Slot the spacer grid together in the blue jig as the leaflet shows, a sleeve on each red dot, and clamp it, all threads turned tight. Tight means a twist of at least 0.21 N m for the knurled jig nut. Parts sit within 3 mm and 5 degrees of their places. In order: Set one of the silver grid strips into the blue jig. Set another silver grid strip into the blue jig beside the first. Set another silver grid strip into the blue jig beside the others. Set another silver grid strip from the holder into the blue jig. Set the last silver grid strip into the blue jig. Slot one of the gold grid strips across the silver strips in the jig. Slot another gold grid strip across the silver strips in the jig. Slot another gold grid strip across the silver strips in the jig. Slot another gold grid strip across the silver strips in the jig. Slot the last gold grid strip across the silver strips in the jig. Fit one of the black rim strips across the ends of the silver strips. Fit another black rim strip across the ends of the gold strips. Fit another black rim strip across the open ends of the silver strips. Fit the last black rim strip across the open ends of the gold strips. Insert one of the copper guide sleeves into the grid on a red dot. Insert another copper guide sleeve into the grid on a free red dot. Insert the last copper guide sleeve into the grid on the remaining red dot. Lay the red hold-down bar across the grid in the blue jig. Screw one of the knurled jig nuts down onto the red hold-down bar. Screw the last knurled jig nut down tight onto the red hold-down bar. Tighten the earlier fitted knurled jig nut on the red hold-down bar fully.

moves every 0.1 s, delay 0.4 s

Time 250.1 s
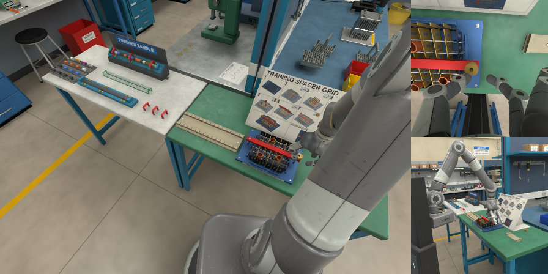C554 R603680350499600499588500452034t500469676i530624657m500526677r470624657e566534300

R469499509t500505499
R482499488t500501500
R489500475t500499500
R480501473m500494499
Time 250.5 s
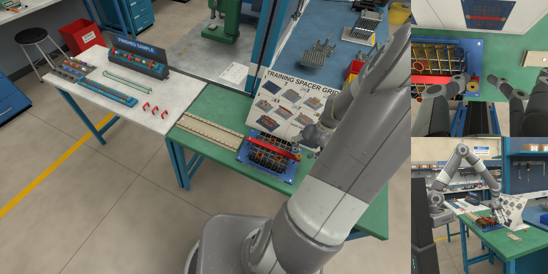C554 R606680360499600499588500452035t500469676i530624657m500527678r470624657e569538304

R492500478m500492499
R521500479m500491499
R531501491m500497500
R518500512m500501500
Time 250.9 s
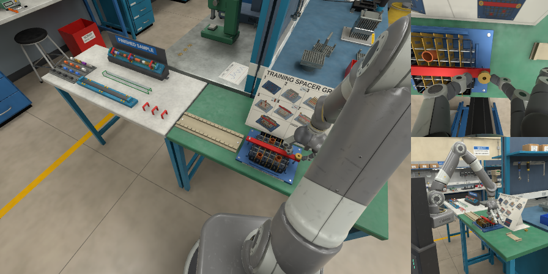C554 R598680355500600500588500453039t500471676i530624657m500533679r470624657e565535303

R512500524t500501500
R521500526
R509501522t500507499
R480500521t500509499
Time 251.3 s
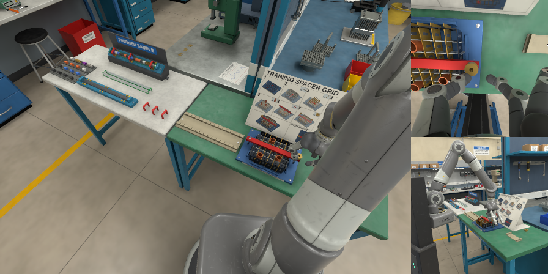C554 R603680349499600499588501453034t500468676i530624657m500525678r470624657e567534300

R469499509t500505499
R482499488t500501500
R489500476t500499500e496490485
R480501474m500494499
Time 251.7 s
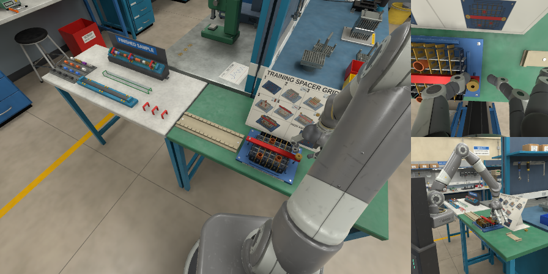C554 R606680359499600499588500452035t500469676i530624657m500527678r470624657e569538305

R492500478m500492498
R521500478m500491498
R531501490m500497499
R518500512m500500501
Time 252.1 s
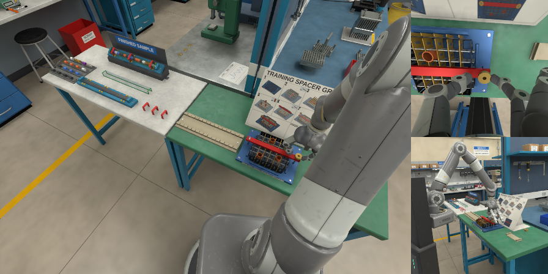C554 R598680355500600500588500453039t500471676i530624657m500534679r470624657e565535303

R511500525m500501501
R521500527
R509501522t500506499m500501500
R481500521t500508499
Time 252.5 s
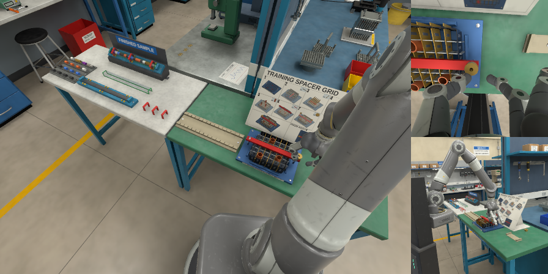C554 R603680349499600499588501452034t500469676i530624657m500526677r470624657e567534300

R469499509t500505499
R482500488t500501500
R489500476
R480501474t500499500m500494499
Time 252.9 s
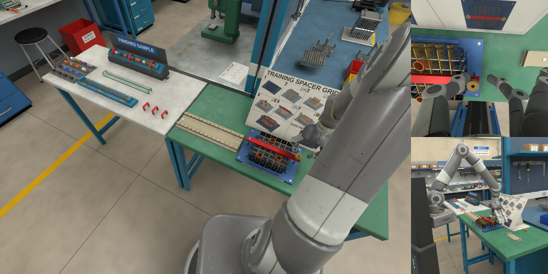C554 R606680359499600499588500452035t500469676i530624657m500527678r470624657e569538305

R492500478m500492498
R520500478m500491498
R530500490m500497499
R518500512m500501500
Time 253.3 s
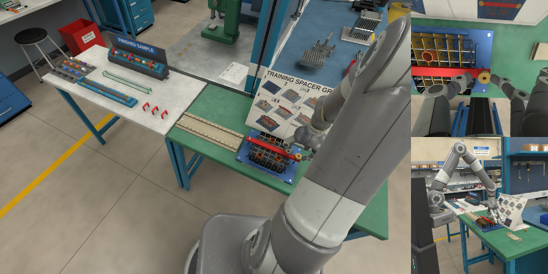C554 R598680355500600500588500453039t500471676i530624657m500534679r470624657e564535303

R512500524e510510512
R522500526e513511512
R509502522t500506499
R480501522t500508498
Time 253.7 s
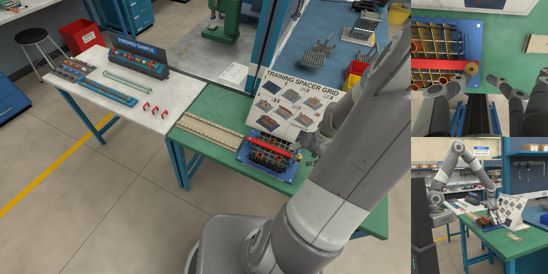C554 R603680349499600499588501452034t500469676i530624657m500526678r470624657e566534300

R469499509
R482499487t500501500
R489500475
R480501474m500494499
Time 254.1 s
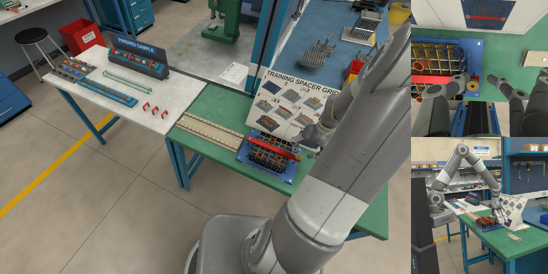C554 R606681359499600499588501452035t500469676i530624657m500527678r470624657e569538304

R492500479m500492499
R521500478m500491499
R530500490m500497500
R517500512m500501500
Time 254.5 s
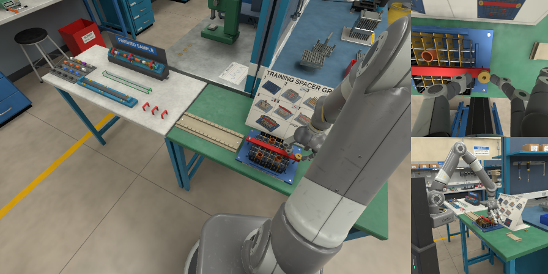C554 R598680355500600500588500453039t500471676i530624657m500533679r470624657e565535303

R511500525
R522500526
R516502518t500505499
R495501513t500507498
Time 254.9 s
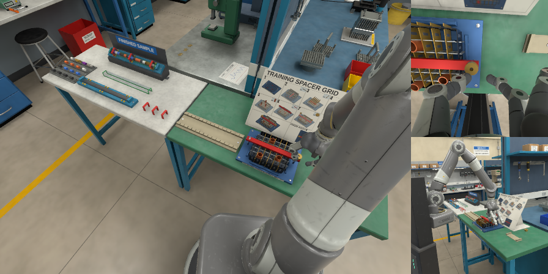C554 R603680349499600499588501452033t500469676i530624657m500525678r470624657e566534300

R484499509t500506498
Rt500502499
Rt500499500
hold
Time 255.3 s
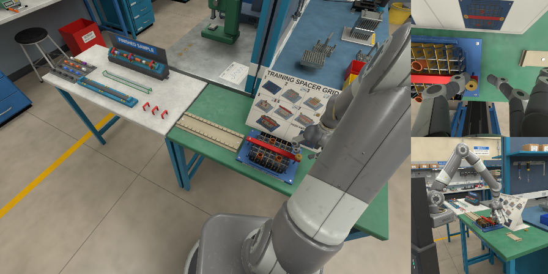C554 R608681358499600499588500452035t500469676i530624657m500527678r470624657e569538304

R499500501
R493500505
R486500508
R485500499
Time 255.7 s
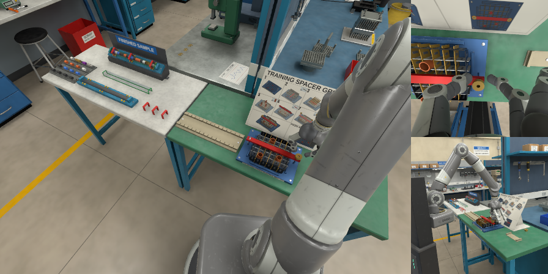C554 R605680360500600500588500452032t500471675i530624657m500527678r470624657e568538305

R490500483
R488500475
R479501474m500495499e494491485
R493500478m500491498
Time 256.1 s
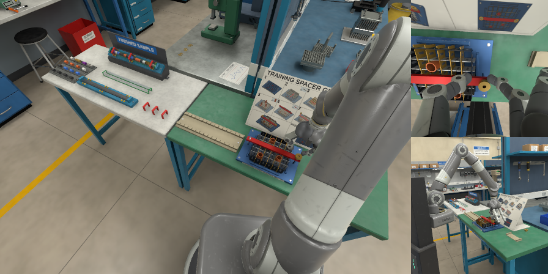C554 R601680362500600500588500452033t500471675i530624657m500527678r470624657e567538306

R522500478m500490498
R530500491m500497499
R517500513m500501500
R511501524
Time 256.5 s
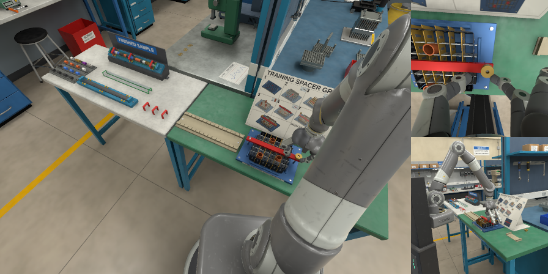C554 R596680353500600500588500453037t500470675i530624657m500531679r470624657e564534301

R521501526t500503500
R508502522t500506500
R480501521t500507499i500500499
R469499509
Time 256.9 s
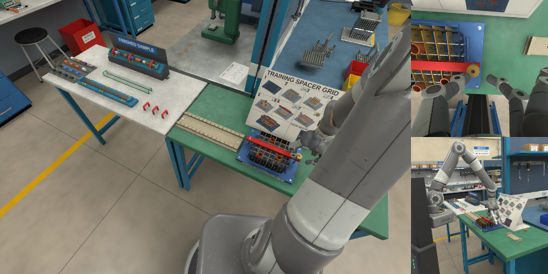C554 R605679352499600500588501453036t500467676i530624657m500526677r470624657e569534301

R482499488t500501500i500501499
R489500475
R480501474t500499500m500494499
R492500478m500492499
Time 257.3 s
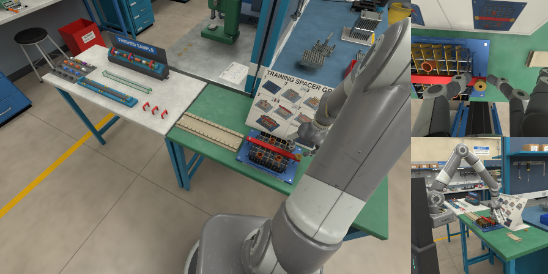C554 R602680361499600499588500453033t500471676i530623658m500527678r470624657e568538306

R521501478m500491499
R531501491m500497500
R518500513m500501500
R511500524
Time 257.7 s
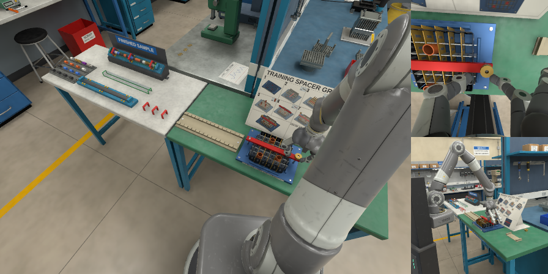C554 R596680353500600500588500453037t500471676i530625657m500531678r470624657e564534301

R521500526e512511512
R508502522t500506499
R480502521t500507499
R469500509
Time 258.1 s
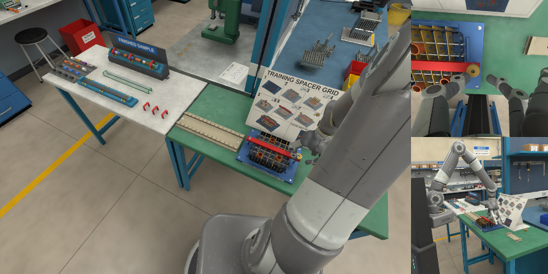C554 R605680352499600500588501453036t500467676i530625657m500526678r470624657e568535301

R482499488t500501500
R489499476t500499500
R479501474m500494499
R486500481m500492499
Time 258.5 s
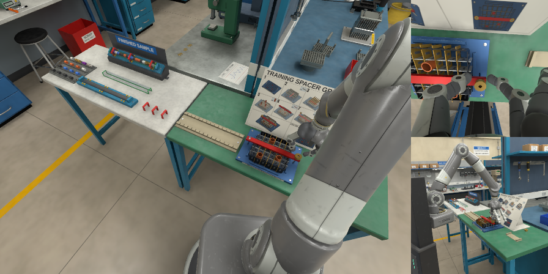C554 R602680361499600499588500453033t500471676i530625657m500527678r470624657e568538305

R506500486m500491498
R516501490m500497499
Rm500501500
hold
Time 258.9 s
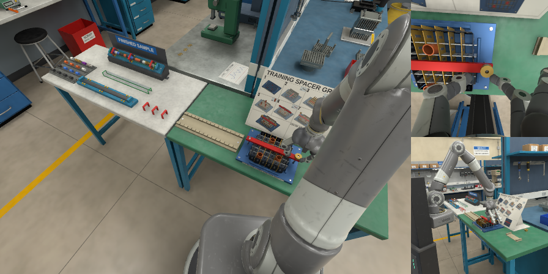C554 R596680353500600500588500453037t500471676i530625657m500531679r470624657e564534301

hold
hold
hold
R500497500t500496500m500504500
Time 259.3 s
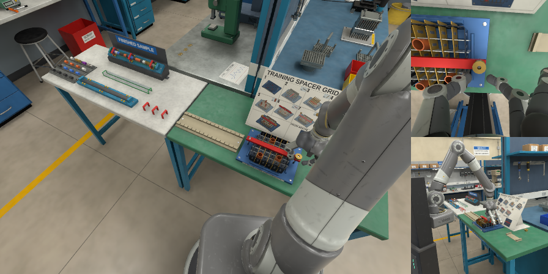C554 R600680350500600500588500452032t500470676i530625657m500526678r470624657e565533299

R501493500
R505485500500502500500
R511480500500505500500m500502500
R527485499500512500500
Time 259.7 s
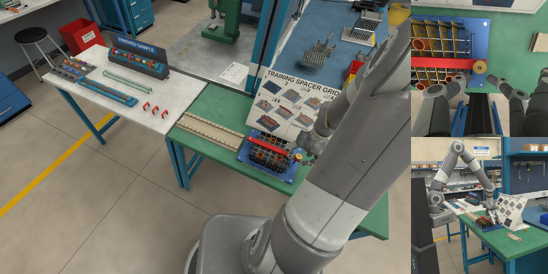C554 R600680349500600500588500452033t500470676i530625657m500527678r470624657e565533299

R543493499500519500500
R554498500500524500500
R557500499500526500500e525514512
R556500498500525500500
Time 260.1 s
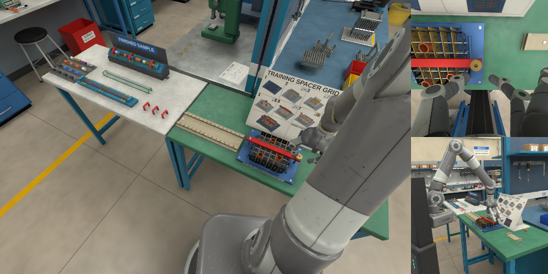C554 R604673350500600500585500447041t500467676i530625657m500531678r470624657e564531296

R554500499500524500500
R551500503500524500500
R547500508499523501500
R545500515499523502500
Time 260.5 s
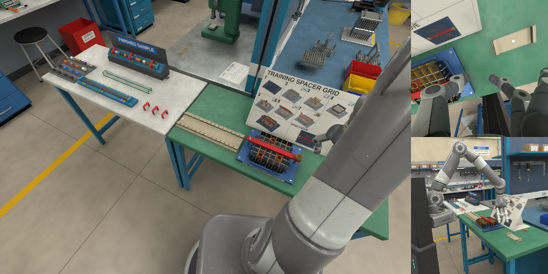C554 R627672349499600500560500420041t500467676i530625657m500531678r470624657e572536300

R542501522499523504500
R533501530498521506500
R525500535499518507500
R519500538500515507500
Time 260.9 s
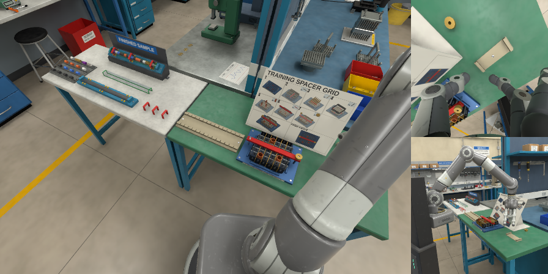C554 R650672352497600499526500404041t500467676i530625657m500531678r470624657e583545307

R515501536500513507500
R512504534501512507500
R509515528501510505500
R507527520501507504500
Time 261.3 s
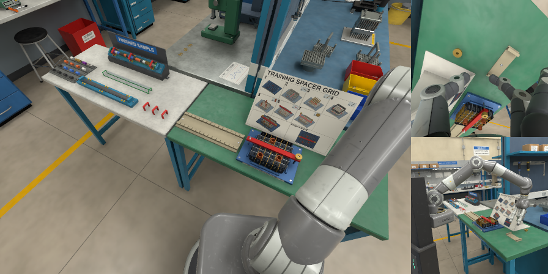C554 R663672365486599498495498400041t500467676i530625657m500531678r470624657e594562317

R504528511
R502522504502501500500
R500511501
hold
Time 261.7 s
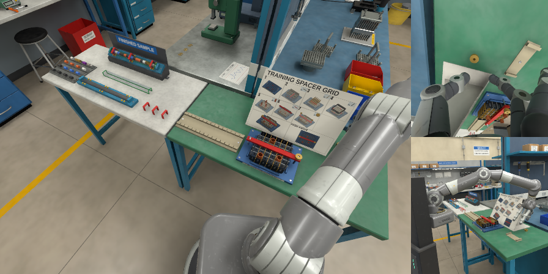C554 R667677379477597501479496402041t500466676i530625657m500531678r470624657e604583323

R500501500
hold
hold
R500499500
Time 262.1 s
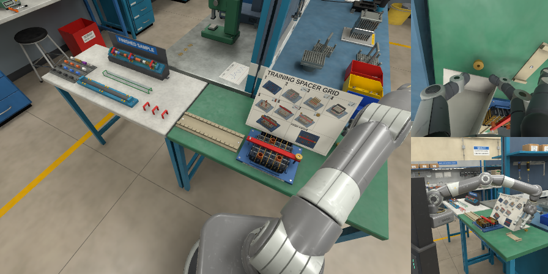C554 R668685381476597503477497403041t500466676i530625657m500531678r470624657e608592324

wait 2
R500510501
R500519501
R500523501
R500520501
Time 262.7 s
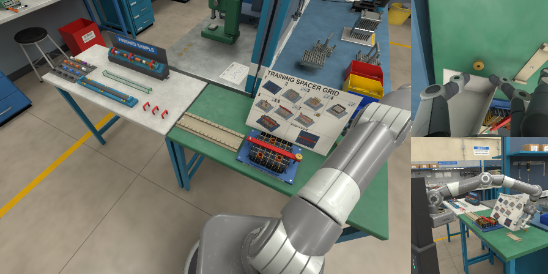C554 R668685381476597503477497403041t500466676i530625657m500531678r470624657e607592324

R500516500500500500500
R500511500
R500506500
R500502500
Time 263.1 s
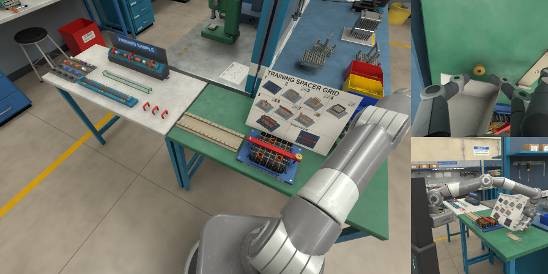C554 R668692381476597503477497403041t500466676i530625657m500531678r470624657e608596324

hold
hold
hold
Rt500508500m500492500
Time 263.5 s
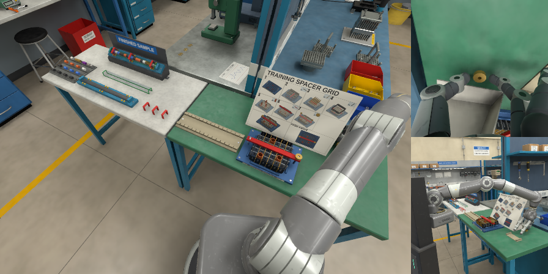C554 R668697381476597503477497403041t500467676i530625657m500531678r470624657e609599325

Rt500501500m500498500
Rt500505499i500496503m500493498r500497502
Rt500509498i500493506m500487496r500493506
Rt500512497i500493506m500483495r500493506
Ri500492506r500492506
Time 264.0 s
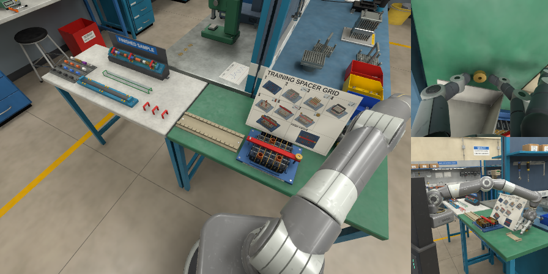C554 R668697382476597503477497403036t500469676i530625657m500528678r470624657e609599324

Rt500509498i500492506r500492506
Rt500510497i500492506m500488496r500492506
Ri500492505r500492505
Ri500492505m500487496r500492505
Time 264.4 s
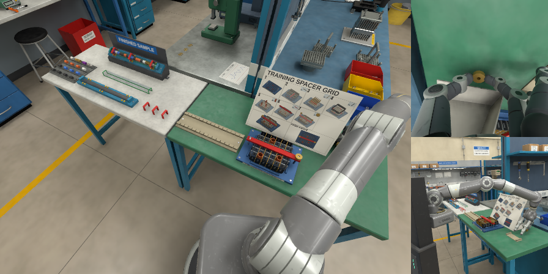C554 R668697381476597503477497403023t500474675i530618662m500520676r470618663e609599324

Ri500492505r500492505
Ri500492505r500492505
hold
R499494499
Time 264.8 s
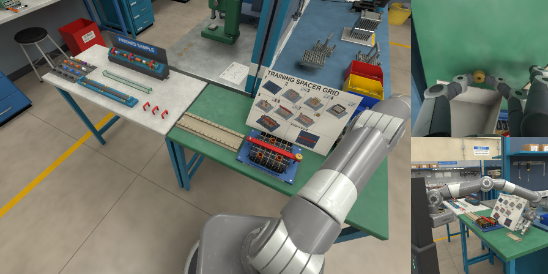C554 R668697381476597503477497403023t500475675i530608669m500521676r470608670e609599324

R499482499
R500467501t500509498i500499500m500488496
R500455500t500505499i500499500m500493498
R505454493499500499500t500506499i500499500m500491498e498475491
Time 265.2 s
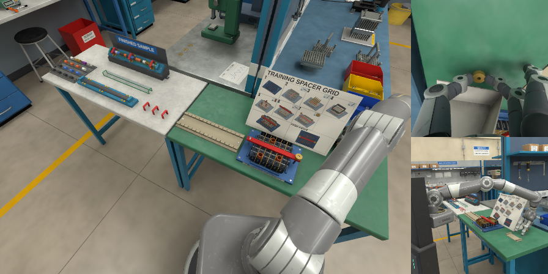C554 R668697381476597503477497403022t500475675i530600674m500521676r470600675e609599324

R514460481499500497500t500508498i500497501m500489497
R522473470499500495500t500509497i500497501m500487495
R528488463499500493500t500510497i500497501m500485494
R529497459499499492500
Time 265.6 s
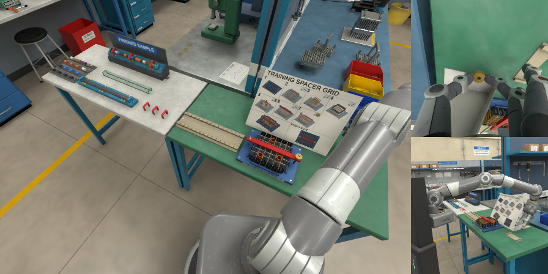C554 R669681381476597503477497403023t500475675i530598675m500521677r470599675e607592323

R528500457499497492500t500511497m500484495
R523499454499491492500
R516499452500483493500
R507499450500475494500
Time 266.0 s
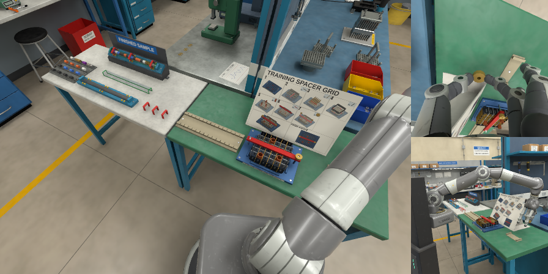C554 R679672367485599502477498403022t500475675i530595676m500521677r470599675e607580318

R497499450500467495500
R489499453500462497500
R482499457500459499500
R478499463500458501500
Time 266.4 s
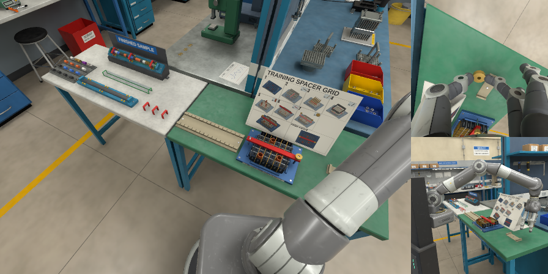C554 R689672346496600500496500400022t500475675i530595676m500521677r470599675e607570310

R474499471499458501500e492476472
R468500482499458501500e488478477
R462499493498458501500e484481484
R458499503497458501500e482482490
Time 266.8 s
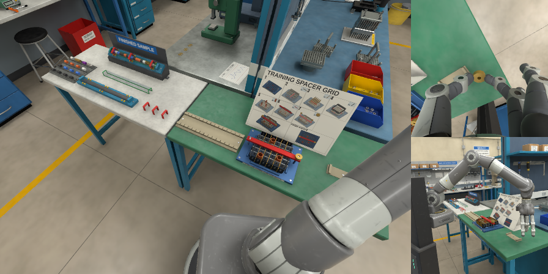C554 R683672326500600500553500415022t500475675i530595676m500521677r470599675e603555298

R454499512497459501500
R453500519497462501500
R453500523497465500500
R454500526497466500500
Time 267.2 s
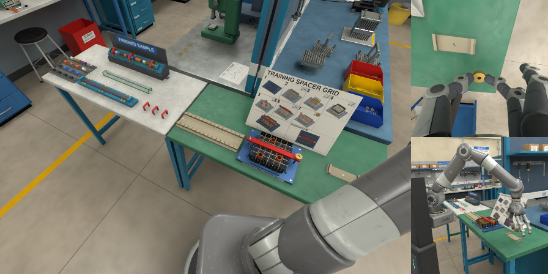C554 R668672319500600499594499466022t500475675i530595676m500521677r470599675e598544287

R454500526497467500500
R454500526498468499500
R454499526498468499500
R454499526498468499500
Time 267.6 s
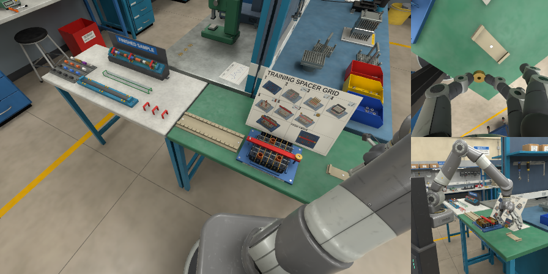C554 R647672328503600495597499524022t500475675i530595676m500521677r470599675e588538286

R455500526499468499500
R455500525499468498500
R454499525499467498500e486496502
R454500526499467498500e488497502
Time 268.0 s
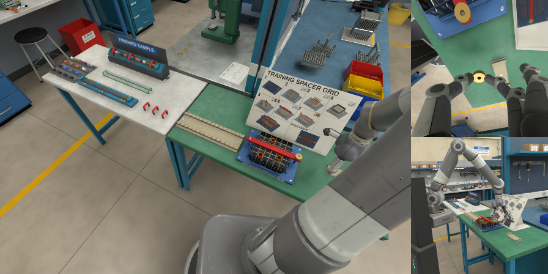C554 R627672339508599494572499569022t500475675i530595676m500521677r470599675e579534289

R455500526500468498500
R455500525501468498500
R455500525501467498500
R454500525501467498500
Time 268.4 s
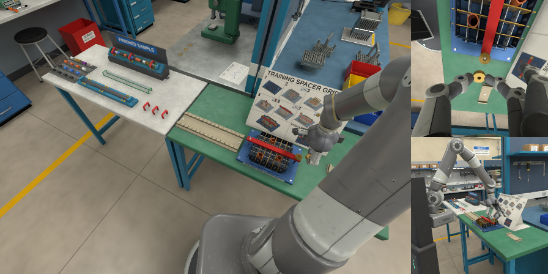C554 R606672351514599497529499596022t500475675i530595676m500521677r470599675e572531290

R455500525501468498500t500510497m500483493
R455499525502468498500
R455499525502467499500
R456500525502468499500
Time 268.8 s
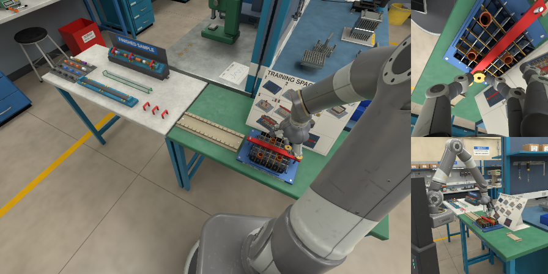C554 R586672363517598506478498598022t500475675i530595676m500521677r470599675e566530292

R459502524502470499500
R466505520502475500500
R478510512502483500500e506508513
R489511506502491500500
